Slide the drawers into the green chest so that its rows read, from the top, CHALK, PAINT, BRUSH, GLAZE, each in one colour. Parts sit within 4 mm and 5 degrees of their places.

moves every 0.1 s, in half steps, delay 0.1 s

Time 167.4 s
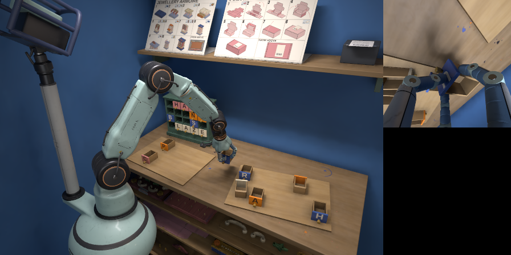C527 R525681523516595526546469583035t500490642i531513646m469512646e460560477

R415492597500502500500
R415492597500504500500t500503498
R413492598
R413492598503502500500
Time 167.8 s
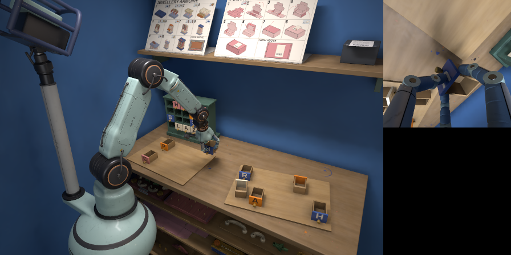C527 R506680544517595525548470582035t500490642i531513646m469512646e451559485

R413492595503504500500m523496492
R413492595501504502500
R415492597
R416492598501502502500t500503499i476495492
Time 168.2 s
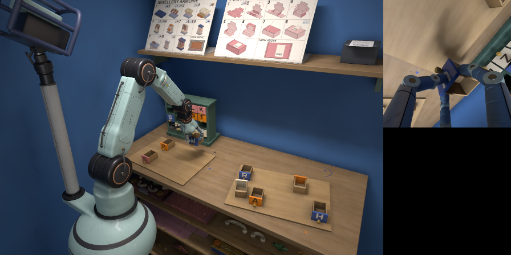C527 R488678564518595525550469581035t500490642i532513646m469512646e443561494

R418492602501504502500
R426494603
R445494604503502500500
R466494596503502500500m524496492
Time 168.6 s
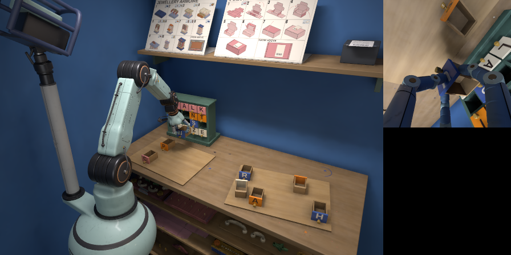C527 R471676587518595525552470580035t500490642i531513646m469512646e437568506

R492498570i476496492
R511500542
R513500518
hold
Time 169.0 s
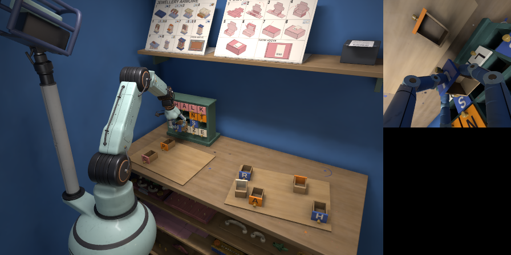C527 R470676600518595525552469579035t500490642i531513646m470512646e438574512

hold
hold
R505498506502500499500
R511498515502500496500
